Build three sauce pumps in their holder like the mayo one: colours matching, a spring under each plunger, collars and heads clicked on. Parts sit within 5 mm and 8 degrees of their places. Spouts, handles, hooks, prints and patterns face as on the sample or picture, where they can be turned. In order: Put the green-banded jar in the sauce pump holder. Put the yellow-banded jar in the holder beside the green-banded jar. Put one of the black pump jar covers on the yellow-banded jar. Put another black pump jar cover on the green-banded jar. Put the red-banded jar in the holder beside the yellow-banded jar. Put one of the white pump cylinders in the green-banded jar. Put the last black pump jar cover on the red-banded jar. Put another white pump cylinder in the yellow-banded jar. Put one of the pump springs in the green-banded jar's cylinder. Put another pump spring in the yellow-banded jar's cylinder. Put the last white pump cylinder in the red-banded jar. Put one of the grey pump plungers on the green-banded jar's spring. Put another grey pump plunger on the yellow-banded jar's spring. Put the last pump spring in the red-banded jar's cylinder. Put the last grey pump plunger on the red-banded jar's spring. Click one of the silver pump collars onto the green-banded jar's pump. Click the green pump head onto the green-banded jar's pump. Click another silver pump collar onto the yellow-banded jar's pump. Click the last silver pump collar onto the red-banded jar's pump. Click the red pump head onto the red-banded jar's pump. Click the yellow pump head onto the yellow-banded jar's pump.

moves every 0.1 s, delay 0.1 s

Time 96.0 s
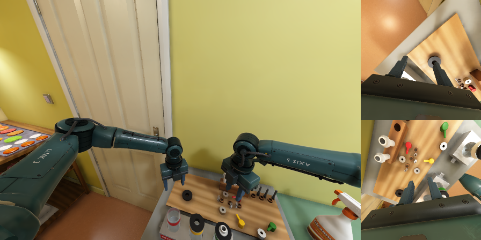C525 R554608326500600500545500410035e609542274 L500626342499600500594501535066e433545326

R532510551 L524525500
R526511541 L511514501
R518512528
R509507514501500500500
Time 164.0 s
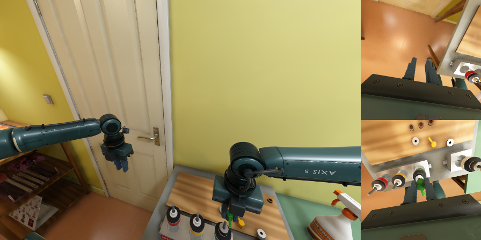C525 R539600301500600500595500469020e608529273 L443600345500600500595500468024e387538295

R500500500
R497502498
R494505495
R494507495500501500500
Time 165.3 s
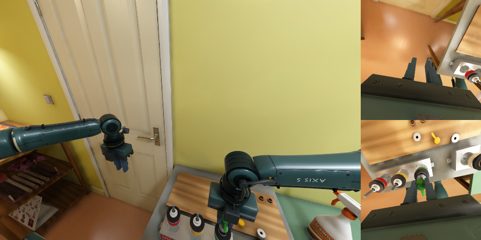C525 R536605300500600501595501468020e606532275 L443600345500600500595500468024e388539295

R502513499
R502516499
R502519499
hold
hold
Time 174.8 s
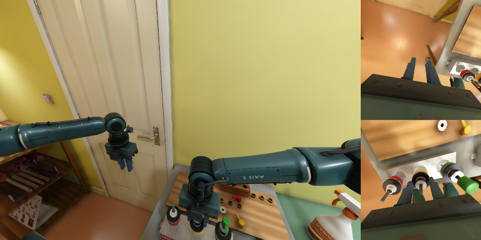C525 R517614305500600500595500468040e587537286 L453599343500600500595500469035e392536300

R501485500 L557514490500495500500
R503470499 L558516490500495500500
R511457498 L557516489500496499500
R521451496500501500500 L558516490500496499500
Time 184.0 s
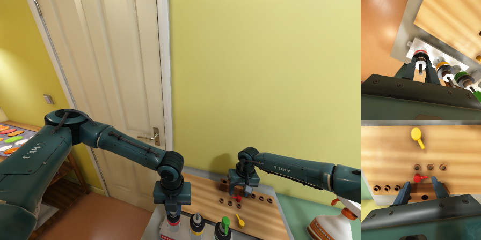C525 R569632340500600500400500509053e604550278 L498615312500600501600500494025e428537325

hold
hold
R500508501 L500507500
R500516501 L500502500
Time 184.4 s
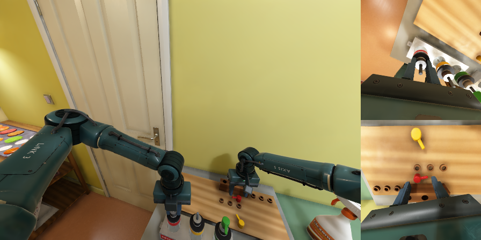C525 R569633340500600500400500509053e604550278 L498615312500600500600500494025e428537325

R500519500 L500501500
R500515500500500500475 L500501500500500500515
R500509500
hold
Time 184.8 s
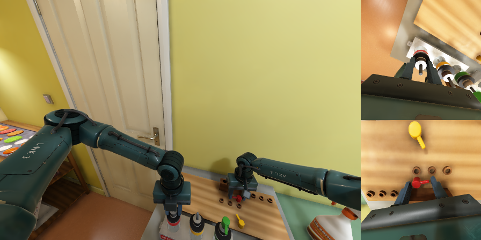C525 R568640339500600500400500509042e602554278 L498615311500600500600500494040e428537324

hold
hold
hold
L500497500e499495500
L499485500e497489498
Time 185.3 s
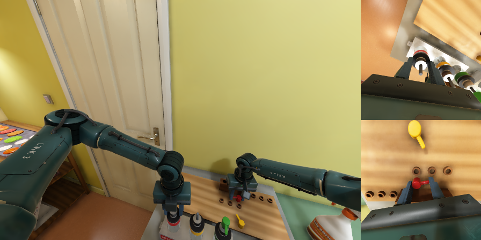C525 R568640339500600500400500509041e602554278 L498615311500600500600500494040e428537324

R499498499 L498471501e494482495
R494489497 L491458505
R486477494500498500500 L482453511500501500500
R474473489500490500500 L467467520500504500500
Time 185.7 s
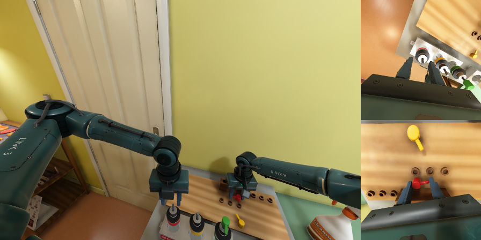C525 R566636338500600500400500509041e602553278 L495600313500600500600500494040e424530322

R464474484500480500500e496480504 L454488527500508501500
R456474481500472500500 L447500531500508501500
R452473479500469500500 L447504532500507500500
R450473477499469500500 L447506532500507500500
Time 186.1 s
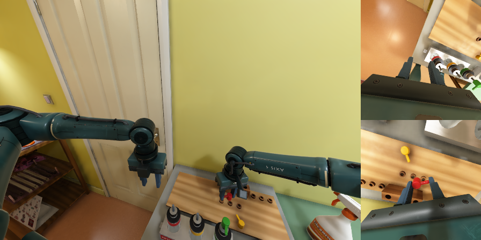C525 R548624330500600501404500471041e600543281 L473596327501600500598499482040e400532308

R450472478499470500500 L447506532500508501500
R449472478500472500500 L447505532500508501500
R450472477500472500500 L449505531501508501500
R450473477500470500500 L459508525501506501500
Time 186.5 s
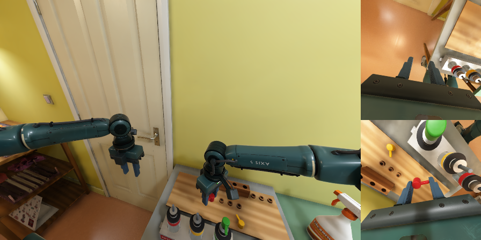C525 R528613321500600500422501437041e593539284 L453598339501600500596499473040e391537299

R452475479499469501500 L472509517
R456477481499469501500 L486506509500501501500
R462481483500471500500 L496502503
R467486485500482500500
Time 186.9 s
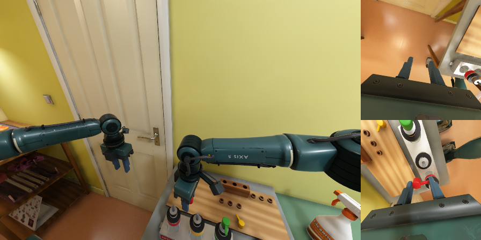C525 R506601311500600500464500407041e577533289 L443601345500600500595500469040e387539295

R472491488
R484496493
R495498498
hold
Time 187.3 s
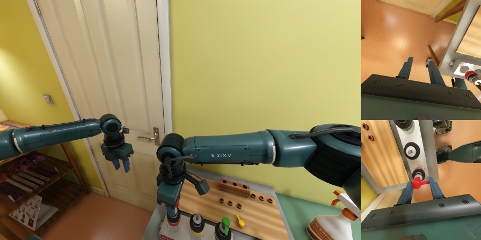C525 R499599308500600500469500405041e571532290 L443601345500600500595500469040e388539295

R500500500 L500500500
R499501500
R497503501
R495506502
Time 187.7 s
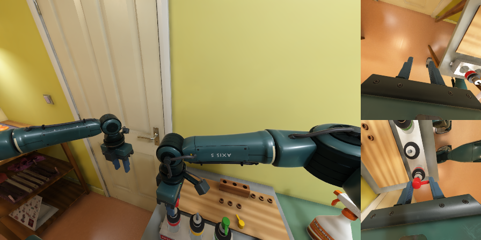C525 R498599308500600500469500405041e571532290 L443601345500600500595500469040e387539295

R494507502
R496507501
R498509501
R500510501
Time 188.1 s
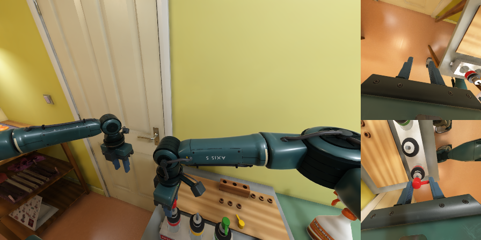C525 R496602309500600500469500405041e569534291 L443601345500600500595500469040e387539295

R500511500
R500514500
R501517499
R501519499
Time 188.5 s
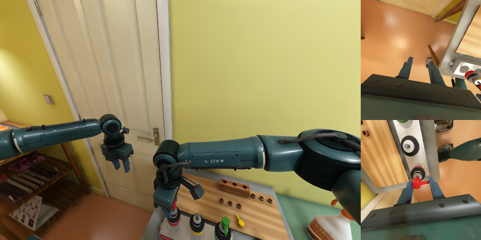C525 R496605309500600501469501405041e568535291 L443601345500600500595500469040e387540296

R501519499
hold
hold
R501508499
R501502499
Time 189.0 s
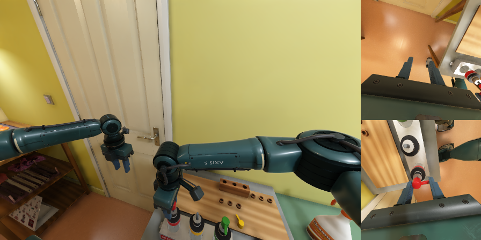C525 R496605309500600502469502405041e568535291 L443601345500600500595500469040e387540296

R501501499
R501501499499500500515
hold
hold
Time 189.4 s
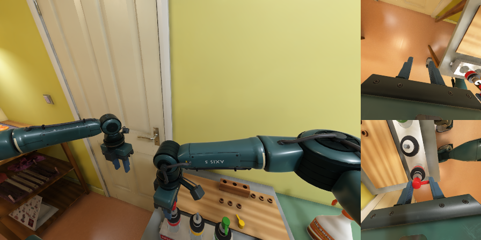C525 R496605309500600500469500405043e568535291 L443600345500600500595500469040e387539295

hold
R501498500
R503486501
R508475501500501500484
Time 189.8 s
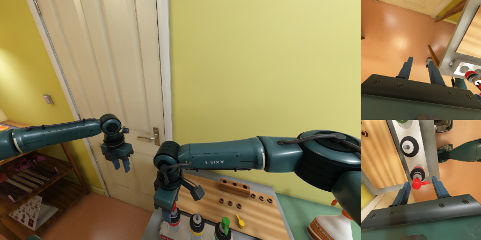C525 R496605309500600500469500405056e569535291 L443600345500600500595500469040e387539295

R524477502500506500500
R541486503500514500500
R550500504500523500500e544492487
R552514504500529500500 Le500496499
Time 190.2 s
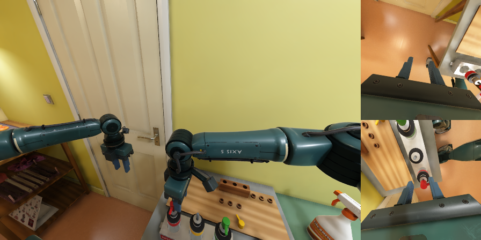C525 R509596310500600500455500411040e583529286 L443601345500600500595500469040e387540295

R553522504500529500500
R554524504500527500500
R554525504499526500500
R554527504499527499500
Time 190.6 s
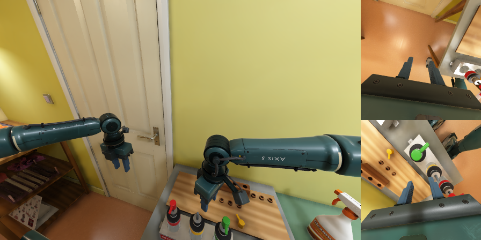C525 R529603311500600500425500434040e597531281 L443600345500600500595500469040e388538295

R551528504500530499500
R546530504500530500500
R541537504500521500500
R535543503500509499500e514518489
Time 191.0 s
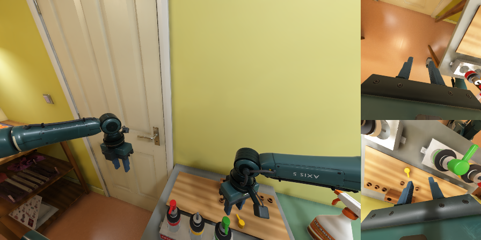C525 R552615313500600500404499472040e611537272 L443600345500600500595500469040e388538295

R523541502e505517496 Le499500499
R511532501e501514499
R503518500
hold
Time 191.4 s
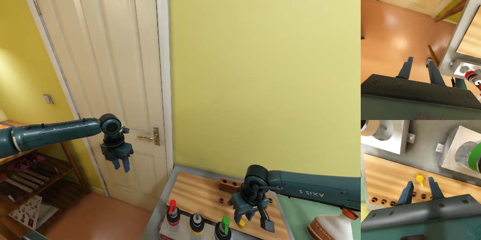C525 R562632314500600499402500480040e614545269 L443600345500600500595500469040e388538295

R500500500
hold
R500501500
R500508499
R500515499
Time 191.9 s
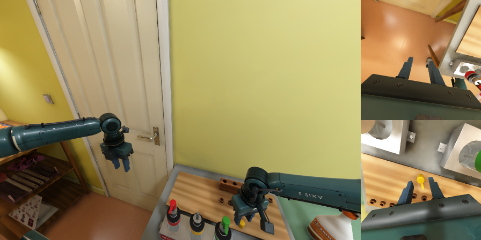C525 R562634314500600500402500479040e614546269 L443600345500600500595500469040e388538295

R501517499
R500515500500501500469
R500509500
R500503500
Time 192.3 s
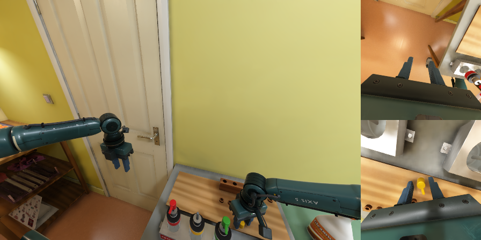C525 R563640314500600500402500480035e613550270 L443600345500600500595500469040e388538295

hold
hold
hold
R500498500
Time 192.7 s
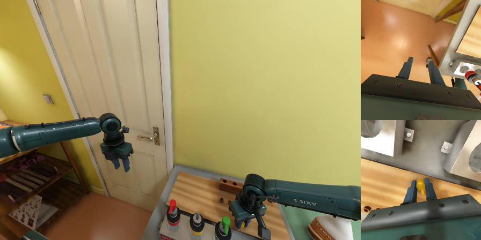C525 R563641314500600500402500480020e613550270 L443600345500600500595500469040e388538295

R499484500
R496468500
R489452499
R483446497500498500500e498470501
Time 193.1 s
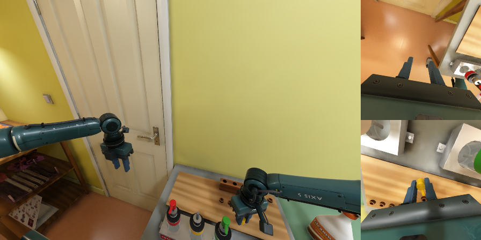C525 R560628313500600500402500480020e614544269 L443600345500600500595500469040e388538295

R481455497500487500500e497474502
R482470497499476501500e493484505
R484481498499467501500
R487486498500462500500
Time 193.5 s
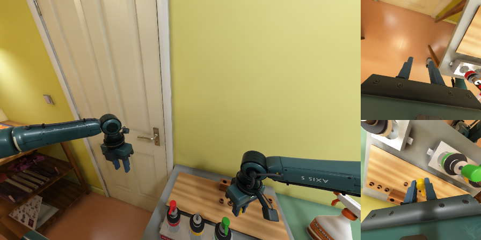C525 R554615312500600500410500457020e613537270 L443601345500600500595500469040e388538295

R487488498500460500500
R486488498500461500500
R484488498500460500500
R483489498500460501500
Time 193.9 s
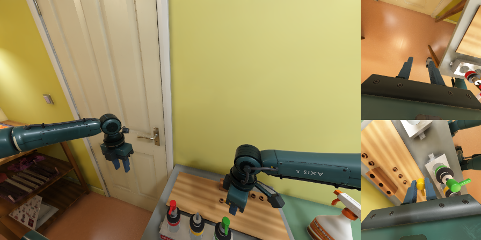C525 R548609311501600500449500414020e610534272 L443600345500600500595500469040e388538295

R481489497500460501500e488494508
R480490497500461500500
R479491497500460500500
R481491497500460500500
